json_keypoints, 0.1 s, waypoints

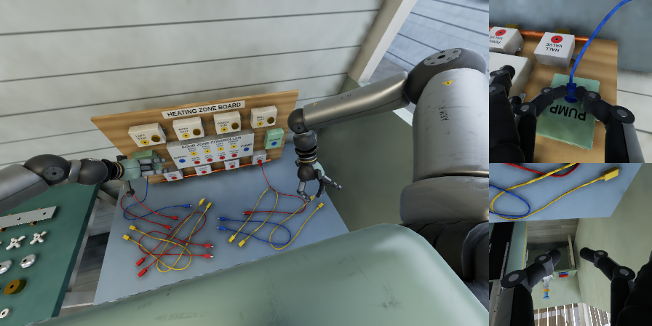R 330 -346 187, -57 -14 -81, 12 -99 8, 25, tips 0 -22 145, 23 102 129, 0 20 146, -23 100 131. L 606 289 201, 54 -23 -81, 12 97 -19, 6, tips 0 14 143, 23 -78 145, 0 -10 145, -23 -78 145. Base. Camera 129 -18 774, 58 -15 -80, -24 -97 0
{"right": {"points": [398.4, -329.2, 284.0, 327.1, -323.6, 185.1, 332.7, -367.9, 188.7], "thumb": [0.0, -22.1, 144.6], "index": [23.0, 102.3, 129.3], "middle": [0.0, 20.4, 146.1], "ring": [-23.0, 100.1, 131.4]}, "left": {"points": [541.6, 316.3, 298.0, 607.7, 301.6, 198.1, 604.5, 275.8, 203.2], "thumb": [0.0, 13.7, 143.1], "index": [23.0, -77.9, 145.2], "middle": [0.0, -10.5, 145.2], "ring": [-23.0, -77.6, 145.4]}, "base": [0.0, 0.0, 0.000]}

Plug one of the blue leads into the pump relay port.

{"right": {"points": [398.1, -330.5, 284.1, 326.8, -324.1, 185.2, 332.0, -368.6, 188.8], "thumb": [0.0, -22.5, 144.3], "index": [23.0, 102.1, 130.1], "middle": [0.0, 20.6, 146.1], "ring": [-23.0, 103.9, 127.6]}, "left": {"points": [540.2, 316.7, 297.8, 606.0, 301.1, 197.9, 603.0, 277.0, 202.7], "thumb": [0.0, 14.8, 143.1], "index": [23.0, -77.8, 145.3], "middle": [0.0, -10.7, 145.4], "ring": [-23.0, -77.5, 145.5]}, "base": [-0.7, 0.1, 0.001]}
